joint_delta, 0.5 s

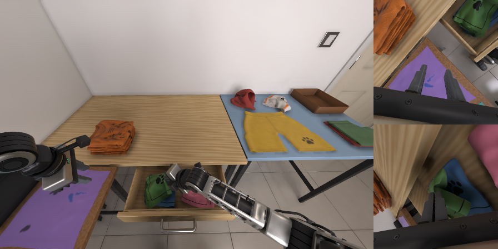R joints 18 15 -60 98 19 -51 96, 381 84 778, 38 57 -73, -42 -60 -68, 2. L joints 90 93 -108 136 65 -67 -10, 322 338 928, 27 0 -96, -82 -52 -23, 36. Torso joints 448. Base. Head 0 42. Camera 124 0 1328, 74 0 -67, 0 -100 0

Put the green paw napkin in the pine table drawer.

R506499503498507496496498 B500500500 E500500
